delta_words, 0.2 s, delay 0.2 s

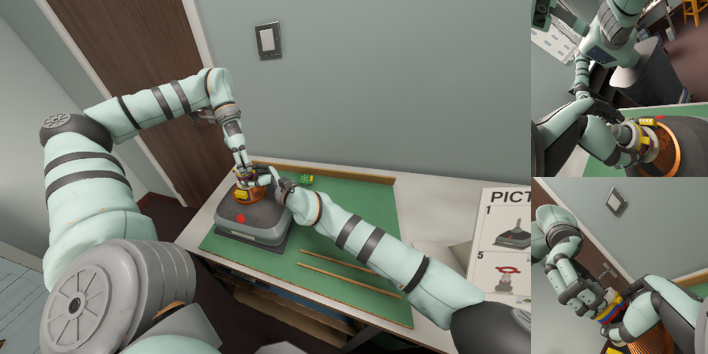R -103 311 376, -98 0 18, 18 0 98, 25, tips 12 13 104, 12 64 105, 5 38 53. L -108 276 375, 0 100 1, -42 -1 91, 47, tips 13 -9 104, 20 -69 105, 5 -69 105. Base. Head 44 32. Camera 1292, -10 65 75, 99 15 0

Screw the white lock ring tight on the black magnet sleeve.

R right 0 close 15t501524494i503476493m500500500 L down 1 ccw 48 open 1t500499500m501500500 B500500500 E500500
